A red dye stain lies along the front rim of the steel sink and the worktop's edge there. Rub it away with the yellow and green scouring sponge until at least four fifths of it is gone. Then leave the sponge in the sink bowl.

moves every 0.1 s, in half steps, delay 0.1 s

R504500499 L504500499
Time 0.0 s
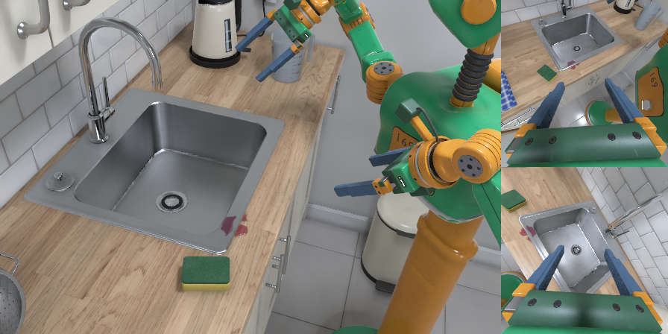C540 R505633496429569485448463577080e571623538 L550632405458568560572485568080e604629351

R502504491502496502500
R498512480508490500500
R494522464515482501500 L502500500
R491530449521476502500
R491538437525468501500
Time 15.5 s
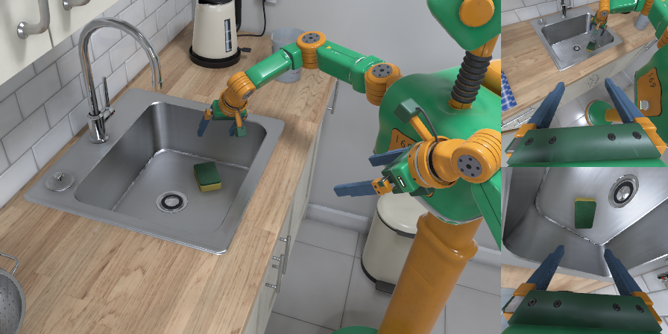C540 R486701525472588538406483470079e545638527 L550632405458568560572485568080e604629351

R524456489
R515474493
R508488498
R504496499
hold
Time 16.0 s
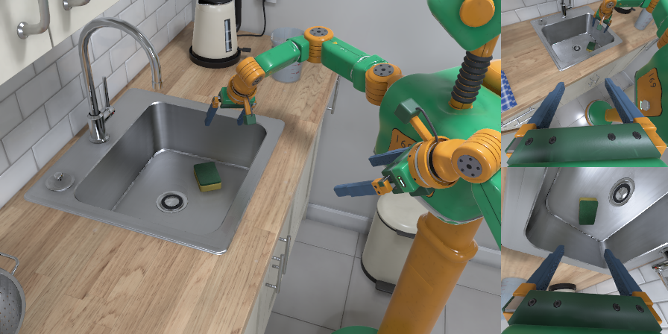C540 R491692523472588538406484470079e549635530 L550632405458568560572485568080e604629351

hold
hold
hold
hold
hold
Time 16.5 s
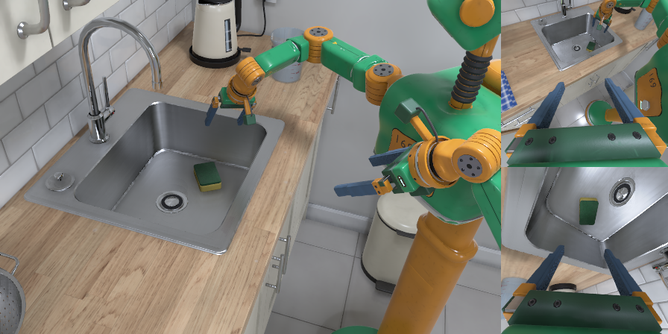C540 R491692523473588538406484470079e548635530 L550632405458568560572485568080e604629351

hold
hold
hold
hold
hold
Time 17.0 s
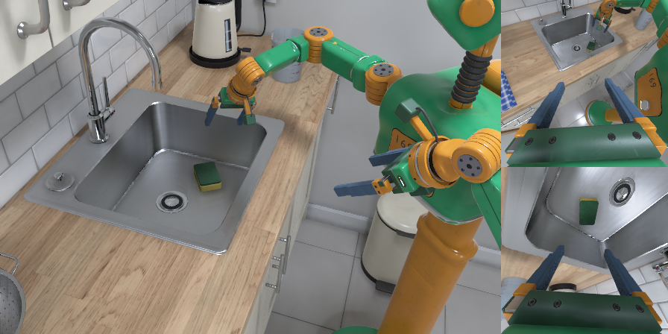C540 R491692523473588538406484470079e548635530 L550632405458568560572485568080e604629351

hold
hold
hold
hold
hold
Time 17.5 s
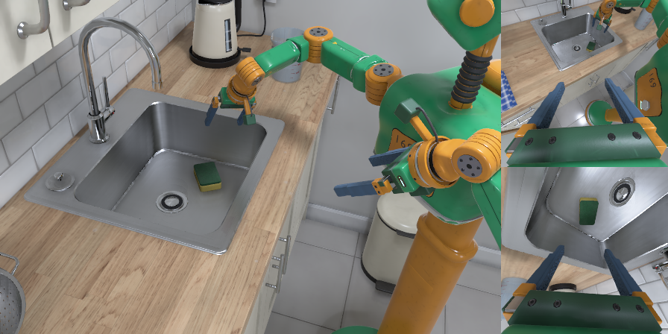C540 R491692523473588538406484470079e548635530 L550632405458568560572485568080e604629351

done
